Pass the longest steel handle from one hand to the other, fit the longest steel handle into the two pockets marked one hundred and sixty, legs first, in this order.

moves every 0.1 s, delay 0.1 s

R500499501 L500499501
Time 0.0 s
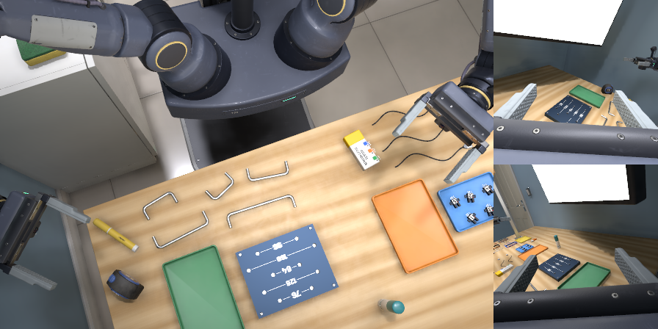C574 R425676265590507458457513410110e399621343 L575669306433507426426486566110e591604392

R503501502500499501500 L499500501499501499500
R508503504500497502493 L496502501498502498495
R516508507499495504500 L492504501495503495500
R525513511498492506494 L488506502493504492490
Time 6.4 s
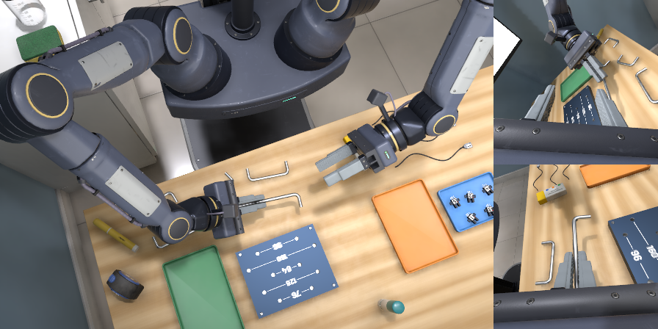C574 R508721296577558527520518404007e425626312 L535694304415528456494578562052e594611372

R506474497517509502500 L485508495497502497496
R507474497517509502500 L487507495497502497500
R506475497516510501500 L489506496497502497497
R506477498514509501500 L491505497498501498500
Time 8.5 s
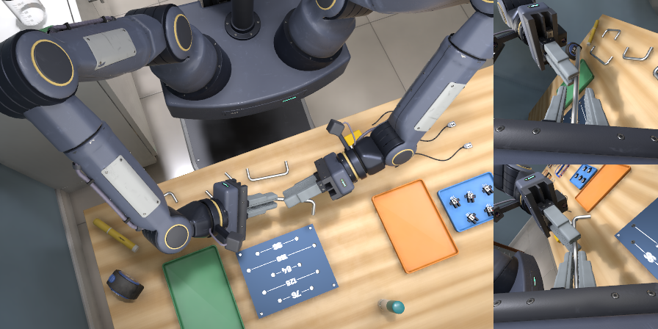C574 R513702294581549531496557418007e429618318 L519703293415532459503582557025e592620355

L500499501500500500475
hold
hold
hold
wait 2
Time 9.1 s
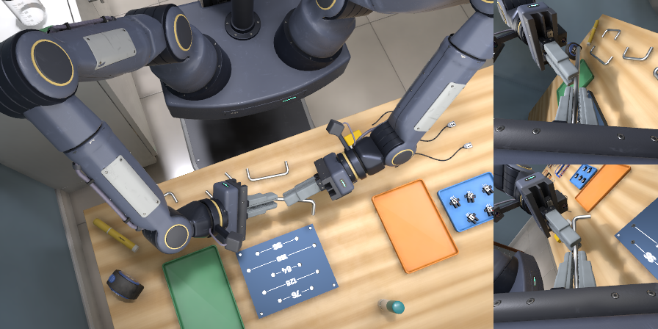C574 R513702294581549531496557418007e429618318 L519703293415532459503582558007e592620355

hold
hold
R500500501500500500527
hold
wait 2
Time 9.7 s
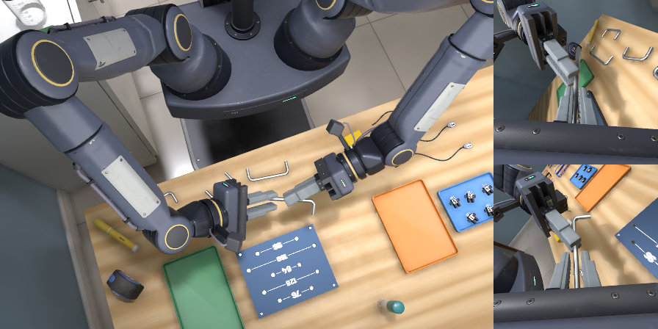C574 R513702294581549531496557418022e429618318 L519703293415532459503582558007e592620355

hold
hold
R498498500500500500504
R495495499
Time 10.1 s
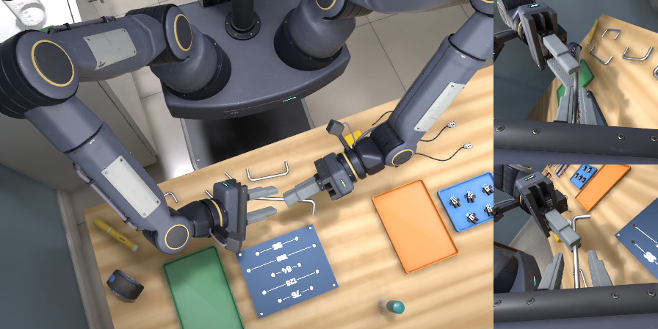C574 R513702294581549531496558418038e429618318 L519703293415532459503582558007e592620355

R490491496500500500509
R484487493499500500500
R480486490498501500507 L501501499502499500500
R478487488495503501500 L501502495505497501500
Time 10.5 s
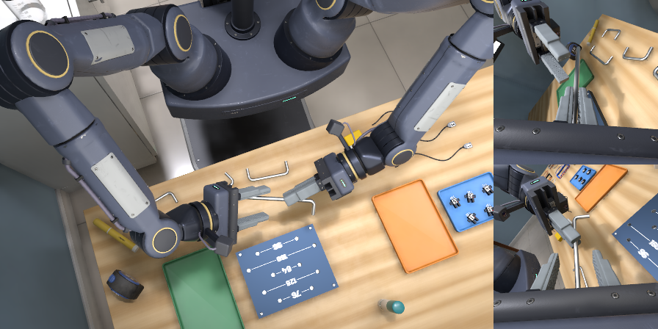C574 R508698291581550530496557418053e428616320 L519703293415532459503582558007e592620355

R480493488492505501500 L502504492509496501500
R484498488489507501500 L502507490513495502500
R486503488487509501504 L503508487515494502500
R487505488485510501500 L504509485516493503500
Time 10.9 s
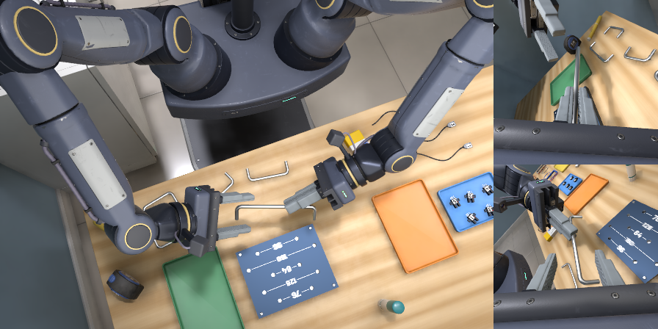C574 R500696285583554517488546412058e425613327 L519706289417537459497572570007e591620353

R488506489484510501512 L504508485516493503500
R488506489484509501500 L504509486517493503500
R487506488484510501519 L504509486517493503500
R487505488485510501500 L503509486517494502500
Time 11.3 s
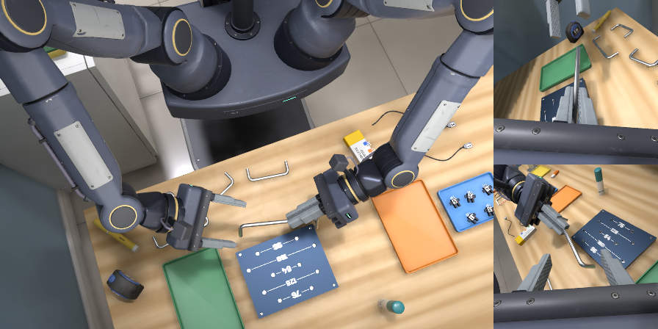C574 R495699280583556492474524406077e422610333 L521710283419544461487552585007e587621349

R487505489486510501521 L503508486516494502500
R488504491487509501500 L503508486516493503500
R491503493489507501507 L504509486517492503500
R494502496492504501500 L504509486517493503500
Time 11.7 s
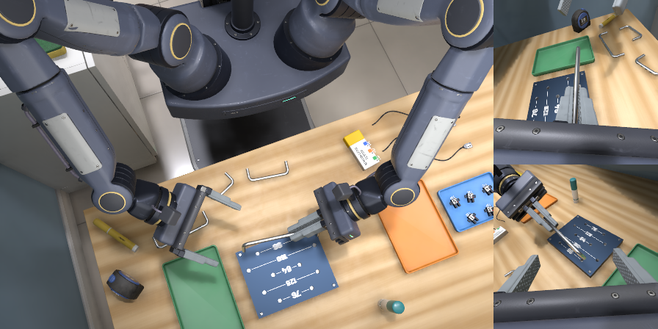C574 R489701275579553470461505408110e418610337 L522714276421550465477529593007e583623344

R497501498496502500500 L503509486516494503500
L503510487515494502500
R500499501 L503510491512495502500
L502512494508496502500
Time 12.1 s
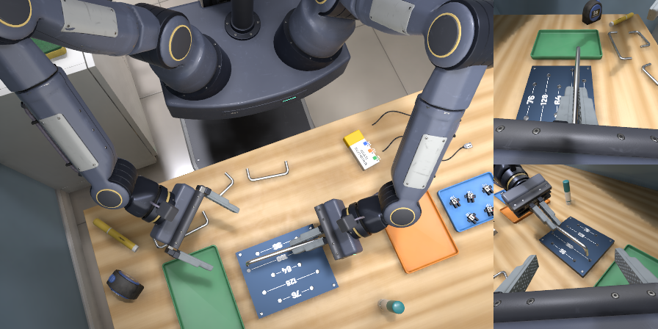C574 R488702274578552465459500409110e417611337 L524719270422555470468506594007e577626339

L501513496505497501500
L501512499
L500510501
L500506501
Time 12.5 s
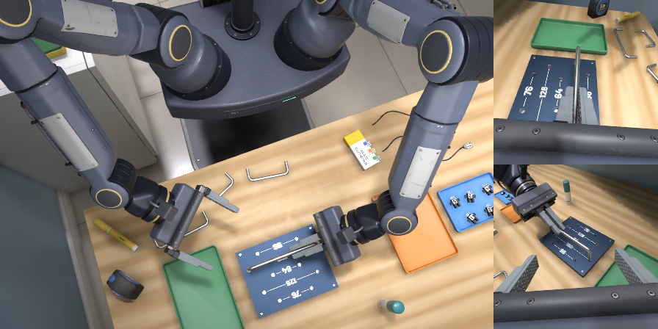C574 R488702274578552465459500409110e417611337 L524724269422556471465499594007e576630335

L500503501
hold
L500500501
hold
hold
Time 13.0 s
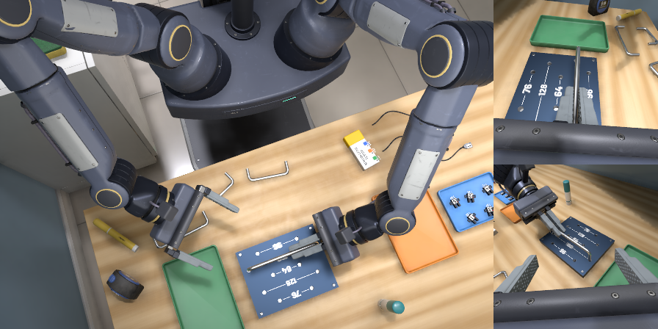C574 R488702274578552465459500409110e417611337 L524726269422556471465500594007e576632334

hold
L501500500
L501502500
L500504500
L500504500
L500504501
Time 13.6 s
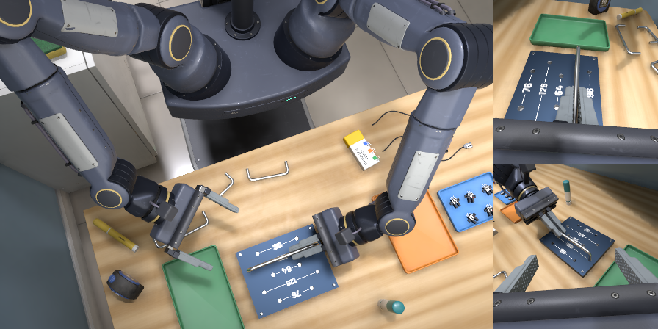C574 R488702274578552465459501409110e417611337 L524727269422556471465499594007e577633333

L501505501
L500505501
L500505501
L500504501
